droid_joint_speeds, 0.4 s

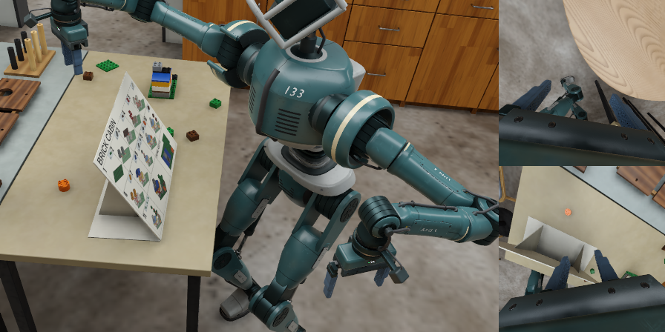R joints 113 70 -87 89 -83 114 22, 427 -439 1113, 1 0 -100, -3 -100 0, 47. L joints -48 68 60 134 86 -108 92, 249 419 951, -1 0 -100, 92 -40 -1, 110. Torso joints 371. Base. Camera 901 703 1802, -55 -53 -64, -75 66 10

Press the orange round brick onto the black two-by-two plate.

[-0.16, -0.69, -0.13, -0.75, -0.05, -0.26, 0.10, 0.57, 0.00, 0.00, 0.00, 0.01, 0.00, 0.00, 0.00, 0.00, 0.000, 0.000, 0.000, 0.000]
